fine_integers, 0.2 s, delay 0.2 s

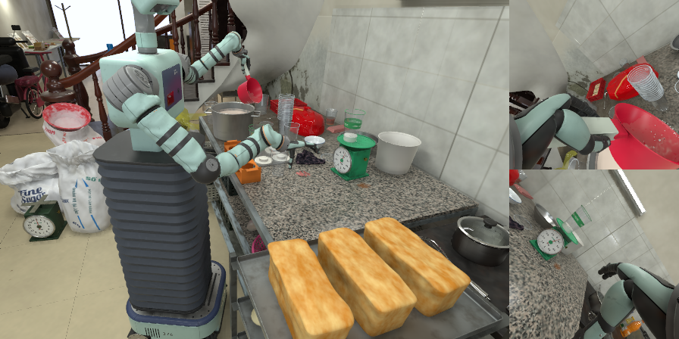R 563 34 226, 45 6 -89, 82 37 44, 81, tips 13 -23 96, 18 101 97, 3 101 98. L 259 722 444, 4 9 -99, -42 -90 -10, 27, tips 13 -19 105, 17 -58 106, 4 -58 105. Base. Camera 431 -1016 731, -5 88 -47, 100 7 3
56294,3370,22633,15219,22895,4325,8060,1266,-2264,9629,1773,10082,9692,306,10138,9797,25858,72164,44439,-29682,6617,-361,2666,1316,-1858,10455,1726,-5757,10571,405,-5811,10495,0,0,0

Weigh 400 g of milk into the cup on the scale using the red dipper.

56315,3374,22608,15223,22892,4318,8060,1339,-2291,9685,1775,10121,9638,310,10137,9794,19184,80667,41391,-30866,4835,377,1163,1501,-3768,9948,1713,-4483,10145,377,-5223,10301,-2,7,0
